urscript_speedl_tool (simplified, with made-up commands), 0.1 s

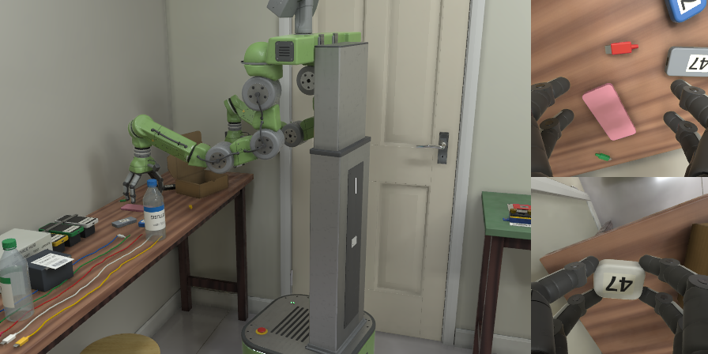R -139 625 2358, -1 100 0, -60 0 -80, 38, tips 19 -27 146, 18 27 146, -18 27 146, -18 -26 146. L -452 629 1937, -5 100 4, -68 -1 -73, 98, tips 19 58 147, 18 -57 146, -18 -57 146, -18 57 146. Base. Camera 704, 0 28 96, 100 1 0

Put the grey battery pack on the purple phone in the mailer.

right: speedl(in_tool([0.000, 0.000, 0.000, 0.00, 0.00, 0.00]), a=5)
right: rq_move(209)
right: set_thumb([0.000, 0.000, 0.000])
right: set_index([0.000, 0.000, 0.000])
right: set_middle([0.000, 0.000, 0.000])
right: set_ring([0.000, 0.000, 0.000])
left: speedl(in_tool([0.052, 0.216, 0.054, 0.00, 0.11, 0.02]), a=5)
left: rq_move(55)
left: set_thumb([0.000, 0.000, 0.000])
left: set_index([0.000, 0.000, 0.000])
left: set_middle([0.000, 0.000, 0.000])
left: set_ring([0.000, 0.000, 0.000])
set_base([0.000, 0.000, 0.00])
